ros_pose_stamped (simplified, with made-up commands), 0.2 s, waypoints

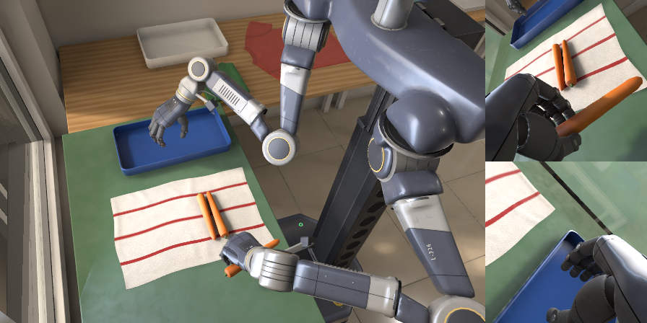R 441 -253 926, 3 0 -100, 98 21 3, 51, tips 15 14 124, 21 80 125, 4 80 125, -13 81 121, -27 83 109. L 361 179 913, 1 -3 -100, -21 98 -3, 17, tips 16 -31 124, 21 -63 125, 4 -63 125, -12 -63 122, -28 -61 109. Base. Camera 541 540 1791, -24 -58 -78, -94 33 5
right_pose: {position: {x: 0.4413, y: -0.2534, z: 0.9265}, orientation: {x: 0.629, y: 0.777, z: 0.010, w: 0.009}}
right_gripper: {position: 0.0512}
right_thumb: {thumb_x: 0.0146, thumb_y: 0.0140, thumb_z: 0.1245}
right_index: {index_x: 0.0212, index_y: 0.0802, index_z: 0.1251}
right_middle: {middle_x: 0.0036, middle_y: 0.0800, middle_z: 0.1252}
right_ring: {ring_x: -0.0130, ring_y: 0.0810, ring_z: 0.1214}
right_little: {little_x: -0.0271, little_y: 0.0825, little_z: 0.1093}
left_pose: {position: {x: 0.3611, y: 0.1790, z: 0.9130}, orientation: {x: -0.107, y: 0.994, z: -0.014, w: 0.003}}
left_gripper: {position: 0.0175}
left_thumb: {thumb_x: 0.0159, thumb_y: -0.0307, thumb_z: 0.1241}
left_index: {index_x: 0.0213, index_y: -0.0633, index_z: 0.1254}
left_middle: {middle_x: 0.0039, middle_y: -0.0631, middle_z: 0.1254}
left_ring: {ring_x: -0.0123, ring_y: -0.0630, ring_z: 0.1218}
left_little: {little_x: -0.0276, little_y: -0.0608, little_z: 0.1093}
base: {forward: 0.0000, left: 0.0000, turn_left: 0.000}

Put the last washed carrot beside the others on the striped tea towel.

right_pose: {position: {x: 0.4414, y: -0.2533, z: 0.9264}, orientation: {x: 0.629, y: 0.777, z: 0.010, w: 0.009}}
right_gripper: {position: 0.0515}
right_thumb: {thumb_x: 0.0147, thumb_y: 0.0137, thumb_z: 0.1245}
right_index: {index_x: 0.0212, index_y: 0.0808, index_z: 0.1250}
right_middle: {middle_x: 0.0036, middle_y: 0.0801, middle_z: 0.1252}
right_ring: {ring_x: -0.0130, ring_y: 0.0812, ring_z: 0.1214}
right_little: {little_x: -0.0271, little_y: 0.0827, little_z: 0.1093}
left_pose: {position: {x: 0.3673, y: 0.1654, z: 0.9134}, orientation: {x: -0.159, y: 0.987, z: -0.014, w: 0.001}}
left_gripper: {position: 0.0028}
left_thumb: {thumb_x: 0.0159, thumb_y: -0.0432, thumb_z: 0.1207}
left_index: {index_x: 0.0208, index_y: -0.0559, index_z: 0.1233}
left_middle: {middle_x: 0.0041, middle_y: -0.0592, middle_z: 0.1241}
left_ring: {ring_x: -0.0122, ring_y: -0.0617, ring_z: 0.1215}
base: {forward: -0.0002, left: -0.0001, turn_left: 0.000}
